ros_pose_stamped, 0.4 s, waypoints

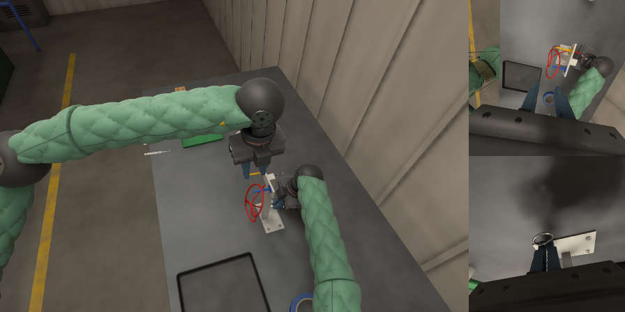R 911 -236 20, -18 34 -92, -74 -67 -10, 4. L 761 -208 393, 0 0 -100, 76 -65 0, 30. Camera 427 -374 916, 52 35 -78, 54 -84 -1
right_pose: {position: {x: 0.9108, y: -0.2358, z: 0.0198}, orientation: {x: -0.900, y: 0.388, z: 0.155, w: 0.122}}
right_gripper: {position: 0.0043}
left_pose: {position: {x: 0.7615, y: -0.2082, z: 0.3929}, orientation: {x: -0.909, y: -0.417, z: 0.000, w: 0.000}}
left_gripper: {position: 0.0298}

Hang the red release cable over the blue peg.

right_pose: {position: {x: 0.9103, y: -0.2354, z: 0.0206}, orientation: {x: -0.901, y: 0.388, z: 0.153, w: 0.121}}
right_gripper: {position: 0.0001}
left_pose: {position: {x: 0.7603, y: -0.2076, z: 0.3943}, orientation: {x: -0.909, y: -0.418, z: -0.001, w: 0.000}}
